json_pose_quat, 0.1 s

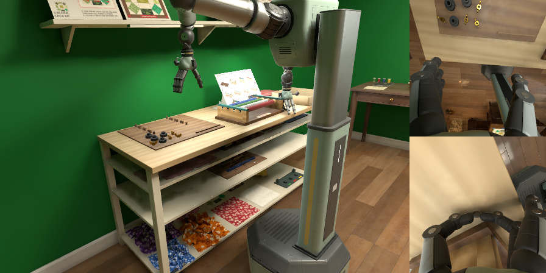R 398 -476 6, 0 0 -100, -87 49 0, 10, tips 0 -16 129, 23 90 139, 0 11 131, -23 94 137. L 427 368 293, 0 0 -100, 0 -100 0, 126, tips 0 76 145, 23 -74 147, 0 -74 147, -23 -74 147. Base. Camera -597 1185 503, 71 -62 -34, -67 -74 -5
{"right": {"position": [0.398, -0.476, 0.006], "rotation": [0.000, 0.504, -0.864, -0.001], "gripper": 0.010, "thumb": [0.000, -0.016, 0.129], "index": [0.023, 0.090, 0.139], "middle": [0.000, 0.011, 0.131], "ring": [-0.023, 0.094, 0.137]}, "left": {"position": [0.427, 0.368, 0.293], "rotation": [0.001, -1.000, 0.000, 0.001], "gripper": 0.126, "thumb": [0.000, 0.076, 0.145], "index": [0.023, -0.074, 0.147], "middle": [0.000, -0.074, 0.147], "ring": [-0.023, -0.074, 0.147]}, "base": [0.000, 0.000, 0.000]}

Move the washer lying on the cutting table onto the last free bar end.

{"right": {"position": [0.398, -0.476, 0.029], "rotation": [0.000, 0.504, -0.864, 0.001], "gripper": 0.000, "thumb": [0.000, -0.013, 0.127], "index": [0.023, 0.088, 0.141], "middle": [0.000, 0.006, 0.128], "ring": [-0.023, 0.088, 0.140]}, "left": {"rotation": [0.000, -1.000, 0.000, 0.001]}}
